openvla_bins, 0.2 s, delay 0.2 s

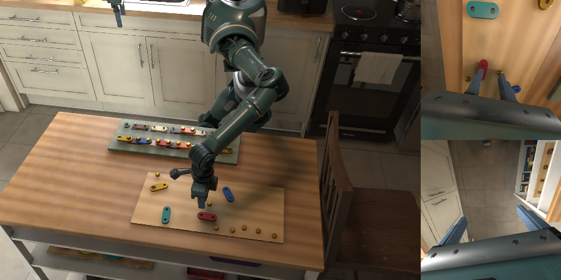R -406 -556 1657, 0 71 70, 5 70 -71, 110. L -24 195 1180, 0 71 70, 21 -69 69, 34. Base. Camera 1043, 0 -71 -71

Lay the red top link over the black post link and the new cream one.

128 128 128 128 128 128 255 129 133 130 129 129 129 78 128 128 128
